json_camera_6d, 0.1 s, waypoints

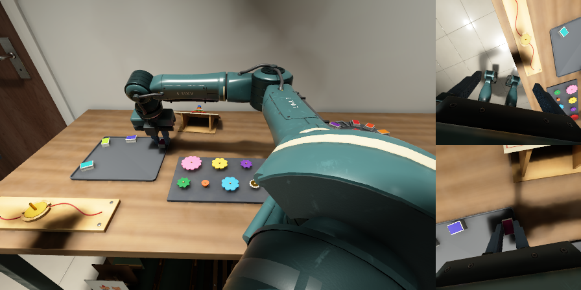R -181 -16 637, 1 59 81, 100 2 -2, 22. L -352 39 235, 0 80 60, 59 -49 65, 110. Base. Head -54 37. Camera 397, 0 -80 -60
{"right": {"position": [-0.181, -0.016, 0.637], "rotation": [0.026, -0.808, 0.588, 1.000, 0.015, -0.023], "gripper": 0.022}, "left": {"position": [-0.352, 0.039, 0.235], "rotation": [-0.809, -0.353, 0.470, 0.588, -0.486, 0.646], "gripper": 0.110}, "base": [0.000, 0.000, 0.000], "head": [-0.941, 0.644]}

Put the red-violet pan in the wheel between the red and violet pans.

{"right": {"position": [-0.181, -0.021, 0.634], "rotation": [0.035, -0.808, 0.588, 0.999, 0.022, -0.028], "gripper": 0.018}, "left": {"position": [-0.352, 0.039, 0.235], "rotation": [-0.809, -0.354, 0.470, 0.588, -0.486, 0.646], "gripper": 0.110}, "base": [0.000, 0.000, 0.001], "head": [-0.936, 0.645]}
